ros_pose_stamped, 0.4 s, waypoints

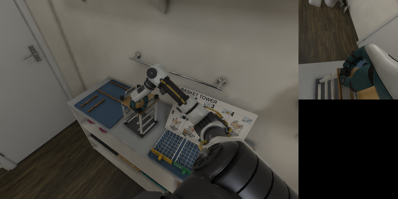R 447 -364 254, 0 0 -100, 42 91 0, 19, tips 16 30 124, 24 64 125, 6 64 125, -10 40 64, -21 39 58. Base. Head -43 43. Camera 51 -63 786, 53 -50 -68, -68 -73 0
pose: {position: {x: 0.4469, y: -0.3640, z: 0.2535}, orientation: {x: 0.217, y: 0.976, z: 0.002, w: 0.002}}
gripper: {position: 0.0188}
thumb: {thumb_x: 0.0163, thumb_y: 0.0299, thumb_z: 0.1241}
index: {index_x: 0.0235, index_y: 0.0639, index_z: 0.1249}
middle: {middle_x: 0.0062, middle_y: 0.0635, middle_z: 0.1249}
ring: {ring_x: -0.0101, ring_y: 0.0404, ring_z: 0.0641}
little: {little_x: -0.0212, little_y: 0.0394, little_z: 0.0582}
base: {forward: 0.0000, left: 0.0000, turn_left: 0.000}
head: {pan: -0.751, tilt: 0.750}

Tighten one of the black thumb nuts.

pose: {position: {x: 0.4465, y: -0.3639, z: 0.2539}, orientation: {x: 0.490, y: 0.872, z: -0.001, w: -0.001}}
gripper: {position: 0.0031}
thumb: {thumb_x: 0.0153, thumb_y: 0.0395, thumb_z: 0.1219}
index: {index_x: 0.0228, index_y: 0.0606, index_z: 0.1247}
middle: {middle_x: 0.0063, middle_y: 0.0597, middle_z: 0.1239}
ring: {ring_x: -0.0101, ring_y: 0.0404, ring_z: 0.0611}
little: {little_x: -0.0202, little_y: 0.0393, little_z: 0.0552}
head: {pan: -0.749, tilt: 0.748}
